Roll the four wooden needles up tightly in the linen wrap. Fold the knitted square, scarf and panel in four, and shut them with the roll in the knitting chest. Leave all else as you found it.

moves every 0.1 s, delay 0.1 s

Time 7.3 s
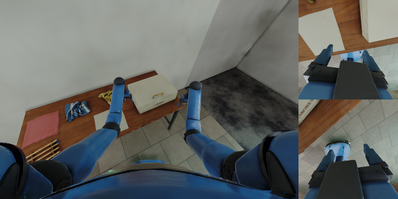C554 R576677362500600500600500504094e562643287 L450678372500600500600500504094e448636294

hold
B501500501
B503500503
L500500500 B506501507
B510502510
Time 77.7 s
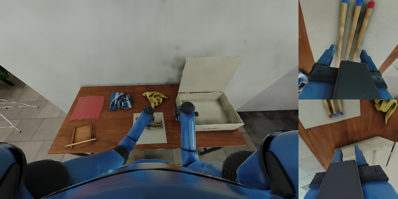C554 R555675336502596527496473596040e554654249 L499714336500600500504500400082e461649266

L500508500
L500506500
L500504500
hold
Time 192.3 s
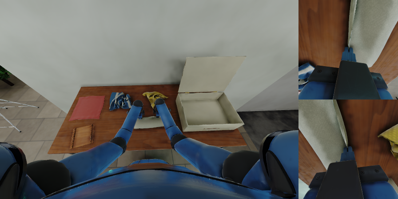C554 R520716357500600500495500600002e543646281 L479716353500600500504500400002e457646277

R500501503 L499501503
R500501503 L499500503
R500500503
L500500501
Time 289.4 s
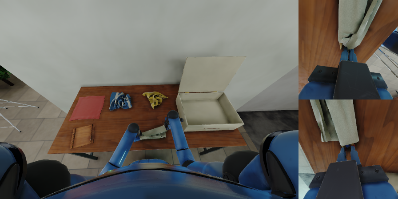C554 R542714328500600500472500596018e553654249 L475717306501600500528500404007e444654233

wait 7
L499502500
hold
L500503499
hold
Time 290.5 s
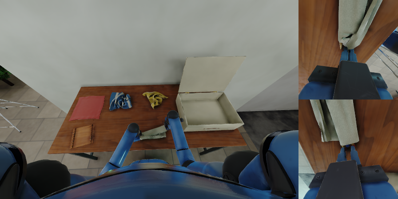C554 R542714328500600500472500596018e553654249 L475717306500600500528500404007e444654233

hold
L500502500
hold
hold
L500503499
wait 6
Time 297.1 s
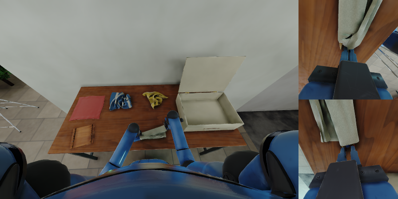C554 R542715329500600500472500596018e553654250 L475717307500600500528500404007e444654233

L499498500
L497499500
L495499500
L494499499
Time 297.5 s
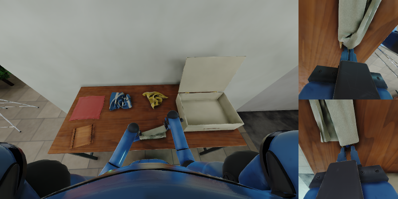C554 R541715329500600500472500596018e553654250 L474717306500600500528500404006e444654232

L494500499
L494500500
L494499500
L494499500
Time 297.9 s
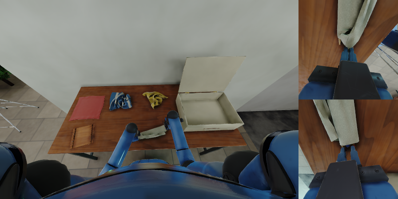C554 R541715329500600500472500596018e553654250 L472716306501600500528500404006e444654232

L495499500
L495499500
L494500500
L494500500
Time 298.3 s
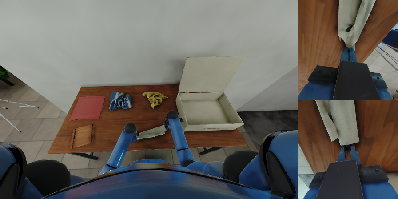C554 R541715329500600500472500596018e553654250 L470716306501600500528500404006e443654230

L494499499
L494499499
L494499500500499500490
L495499500
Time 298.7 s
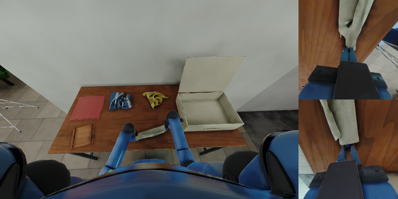C554 R542715329500600500472500596018e553654250 L467715305500600500528500404006e443654229

L495500500500500501500
L494500500
L494499500
L494499499500500500500
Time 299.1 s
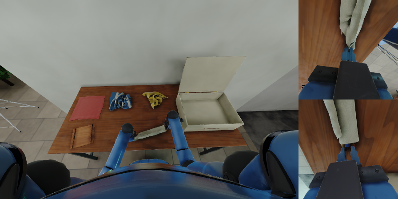C554 R541715329500600500472500596018e553654250 L465715305500600500528500404003e443654228

L494499499
L495499500
L494499500
L494499500
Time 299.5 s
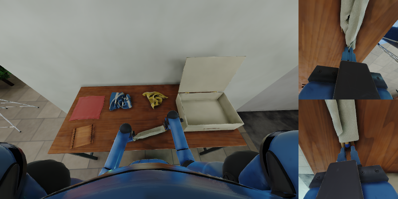C554 R541715329500600500472500596018e553654250 L462715305500600500528500404003e444654227

L494499500
L495500499
hold
L499500500
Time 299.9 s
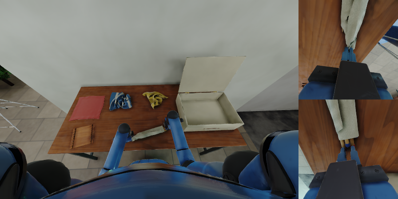C554 R541715329500600500472500596018e553654250 L460714304500600500528500404003e444653226

hold
hold
hold
hold
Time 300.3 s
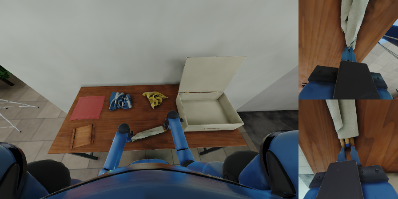C554 R541715329500600500472500596018e553654250 L460714304500600500528500404003e444653226

hold
hold
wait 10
L497500501
L494500501500501500500
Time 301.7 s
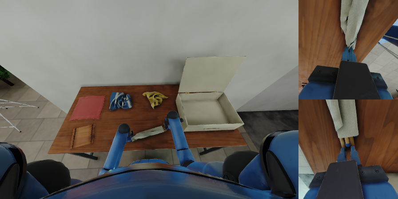C554 R541715329500600500472500596018e553654250 L460714304500600500528500404003e444653226

L491500501
L489500501500501500500
L487500502500502500500
L485500502
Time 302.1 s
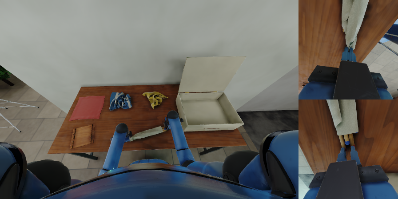C554 R541715329500600500472500596018e553654250 L456714305501600500527500404003e445653225

L484500502500501501500
L485500502500502501500
L485500503
L485500503500502500500
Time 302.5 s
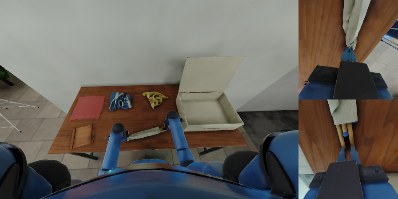C554 R541715329500600500472500596018e553654250 L449714305500600500524500403003e446653226

L485500503500502500500
L485500503500502501500
L485500504500502501500
L485500504500502500500
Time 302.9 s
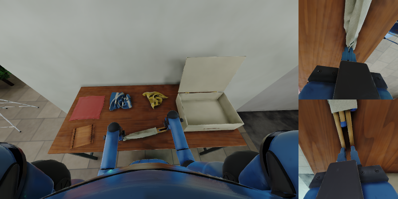C554 R541715329500600500472500596018e553654250 L443714306500600500521500402003e447654227

L485500504500502500500
L485500505500502501500
L486500505500502501500
L486500505500502500500
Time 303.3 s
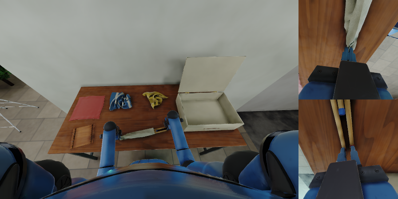C554 R541715329500600500472500596018e553654250 L436715308500600500518500402003e448654230

L485500505500502500500
L485499505500502501500
L486499505500502501500
L486500505500502500500
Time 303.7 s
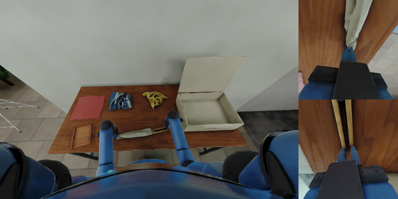C554 R541715329500600500472500596018e553654250 L430714310500600500515500401003e448654233

L485500505500502500500
L485500505500502500500
L486500505500502501500
L486500505500502501500
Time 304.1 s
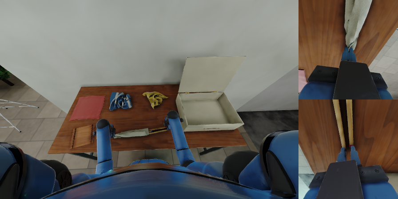C554 R541715329500600500472500596018e553654250 L423714312501600500512500401003e448654237

L486500505500502500500
L486500505500502500500
L485500505500502500500
L485500506500503501500
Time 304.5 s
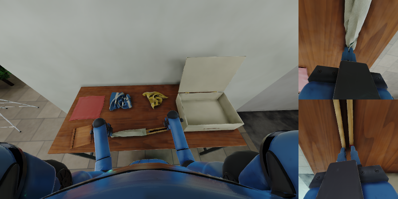C554 R541715329500600500472500596018e553654250 L417715314501600500509500400003e446654241

L486500505
L486499505500502500500
L485499505500502500500
L486500505500502500500
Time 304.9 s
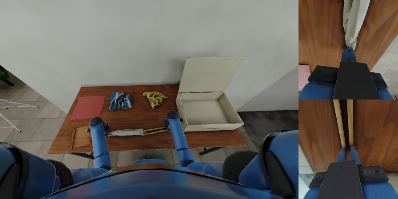C554 R541715329500600500472500596018e553654250 L410714316500600500506500400003e444654244

L486500505500502501500
L486500505500503501500
L487500505
L488500504500502500500
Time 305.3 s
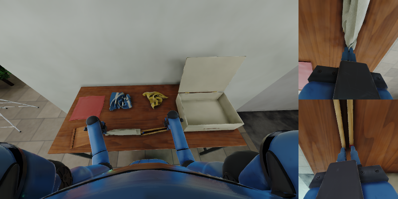C554 R542715329500600500472500596018e554654250 L404714318500600500503500400003e442654248

L491500503
L494499503
hold
hold
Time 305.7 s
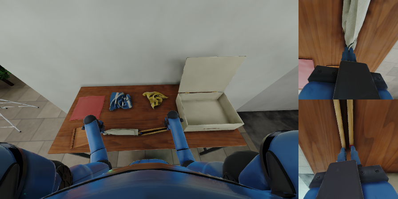C554 R542715329500600500472500596018e554654250 L400714319500600500501500400003e440654250

L500500500
hold
hold
hold
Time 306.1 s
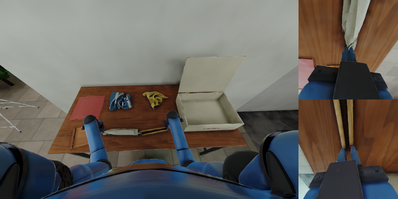C554 R542715329500600500472500596018e554654250 L400714319500600500501500400003e440654250

hold
hold
hold
hold
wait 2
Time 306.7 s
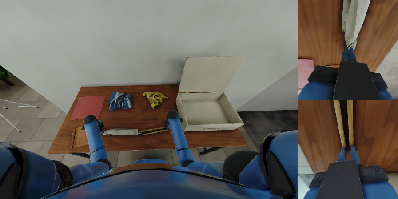C554 R542715329500600500472500596018e554654250 L400714319500600500501500400003e440654250

hold
hold
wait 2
R501497499
R499488499500500500503 L499500501
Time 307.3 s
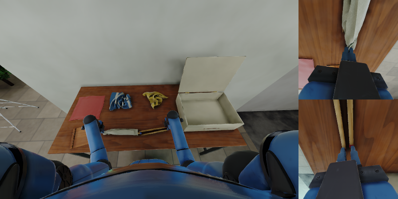C554 R542715328500600500472500596018e554654249 L400714319500600500501500400003e440654250

R492479499500501500500 L498500500
R483477497500502500500 L496500500
R470485495500503500500 L496500500
R459495492500505500500 L495500500
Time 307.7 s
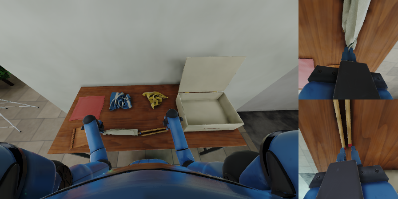C554 R536707327500600500474500597021e553654249 L399714319500600500501500400003e440653250

R454500492500505500500 L495500500
R454501492500505501500 L495500500
R454501492500506501500 L496500500
R454501492499506501503 L496499500
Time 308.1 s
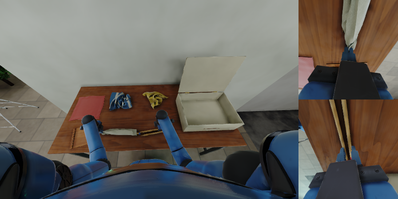C554 R517706324500600500482500598021e550654252 L397715319500600500501500400003e439653251

R454501492499505501500 L496499500
R454501492500505500504 L496500500
R454501492500505500500 L496501500
R455501492500505501500 L496500500
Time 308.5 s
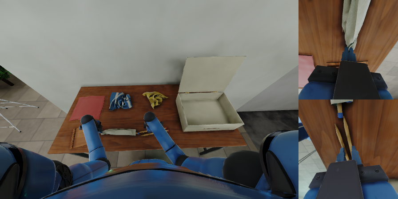C554 R499707320501600500489500599025e545653256 L396714319500600500501500400003e438653252

R458502493500504501500 L496500500
R463503495500503501500 L496500500
R472504498 L497500500
R481504499 L498499500
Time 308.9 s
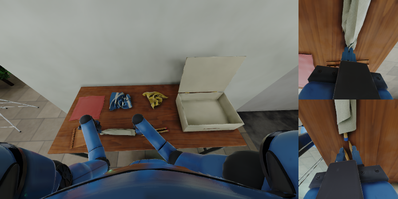C554 R479708317500600500495500600025e535651262 L394715319500600500501500400003e438653253

R490503499
hold
hold
R500499500
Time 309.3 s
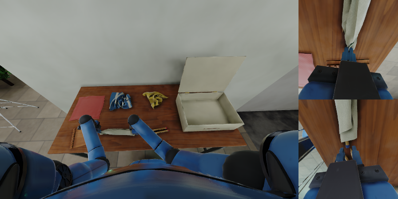C554 R475709317500600500495500600025e534650263 L393714319500600500501500400003e438653253

hold
hold
R499506499500502500500
R499511498500504500500
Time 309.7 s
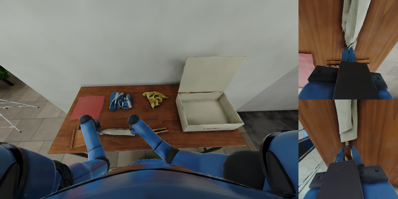C554 R475710317500600500497500600025e534650263 L393714319500600500501500400003e438653253

R499513498500505500500
R499512498500504500500
R499510499500502500500
R500508500500501500500
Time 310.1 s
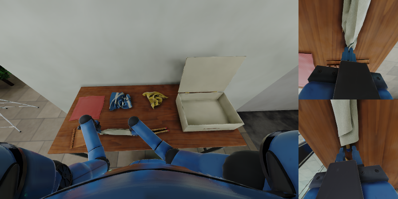C554 R474715316500600500502500600025e533650263 L393714319500600500501500400003e438653253

R500506500
R500505500
R500503500
R500501500
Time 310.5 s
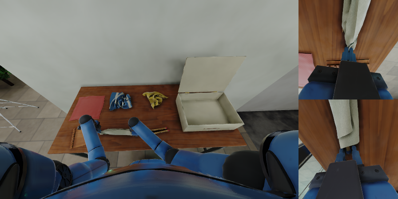C554 R474718316500600500502500600025e533650263 L393714319500600500501500400003e438653253

hold
R500500500500500500481
hold
hold
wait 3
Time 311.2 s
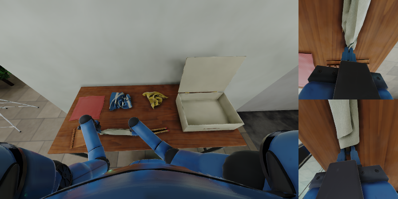C554 R474718317500600500502500600013e533650263 L393714319500600500501500400003e438653253

hold
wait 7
R502496500
R504493500
R509491499
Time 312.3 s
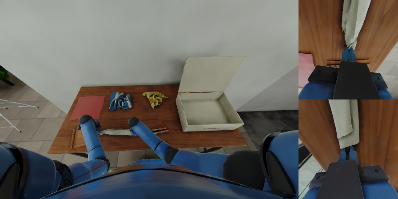C554 R475717317500600500502500600013e534650263 L393714319500600500501500400003e438653253

R514491499
R518494500
R522497499
R523499499
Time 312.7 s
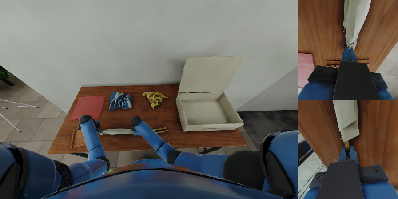C554 R481714316500600500502500600013e539652259 L393714319500600500501500400003e438653253

R524500499
R524500499
R523499499
R523500499
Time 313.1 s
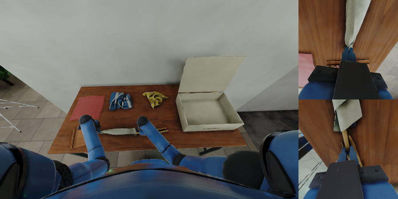C554 R490713316500600500502500600013e543653256 L393714319500600500501500400003e438653253

R523500499
R524500499500499500500
R524500499
R524500499500500499500
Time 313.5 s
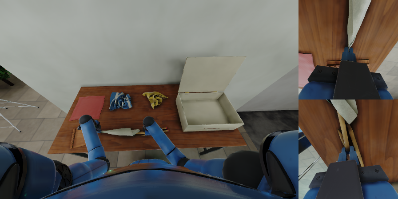C554 R502713316499600500501500600013e550654250 L394715319500600500501500400003e438653253

R525500499
R525500499
R526500498
R528501498500500498500
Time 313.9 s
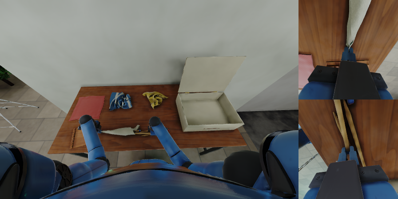C554 R511713316498600500501500600013e553654246 L395715319502600500501500400003e438653252

R528501498
R524499500
R523499499
R523500499
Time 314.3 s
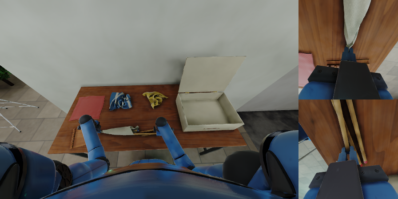C554 R523713315500600500501500600013e555654241 L393714319500600500501500400003e437653253

R523500499
R523500499
R523500497500499499500
R522500494500497499500
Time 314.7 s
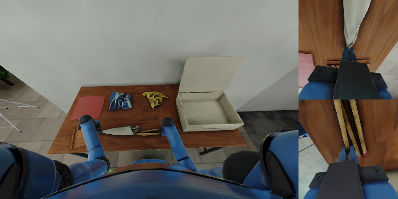C554 R533713314500600500501500600013e556654237 L393714319500600500501500400003e438653253

R520500492500496500500
R515501488500496500500
R508501485500496500500
R503501486500496500500
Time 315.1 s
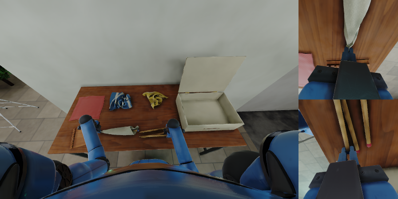C554 R540714310500600500495500600013e557653231 L393714319500600500501500400003e438653253

R500502490
R499504495500499500500 L500500500
R499506499
R500506500
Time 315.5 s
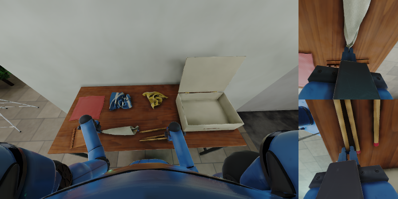C554 R541715307500600500492500600013e557653229 L393714319500600500501500400003e438653253

R500505500
R500504500
hold
R500501500
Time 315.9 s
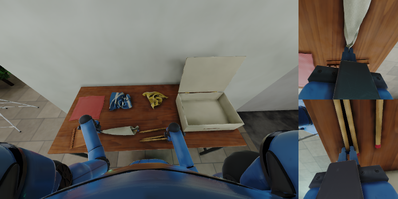C554 R541717307500600500492500600013e557653229 L393714319500600500501500400003e438653253

R500501500
hold
hold
hold
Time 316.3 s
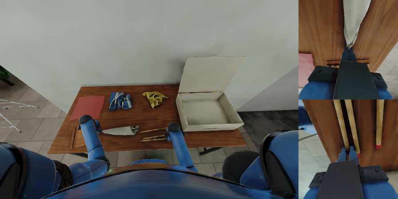C554 R541717307500600500492500600013e557653229 L393714319500600500501500400003e438653253

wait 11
R500500500500500500510
hold
hold
hold
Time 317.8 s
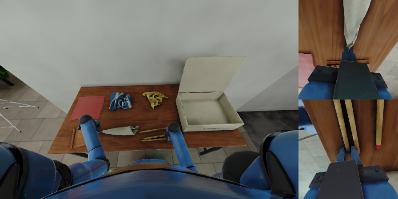C554 R541718307500600500492500600023e557653229 L393714319500600500501500400003e438653253

hold
hold
hold
hold
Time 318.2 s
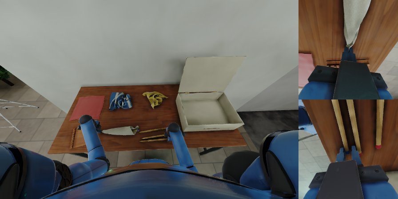C554 R541718307500600500492500600023e557653229 L393714319500600500501500400003e438653253

R500499500500500500497
R500497500500500500497
R500493500500500500497
R500489500
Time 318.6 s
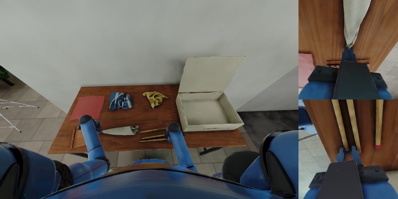C554 R541716307500600500492500600020e557653229 L393714319500600500501500400003e438653253

R500487499
R500492499
R500498500
hold
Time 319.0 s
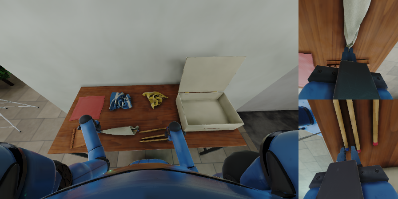C554 R541713307500600500492500600020e558653229 L393714319500600500501500400003e438653253

hold
hold
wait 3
R497493501
R491487502500500500503
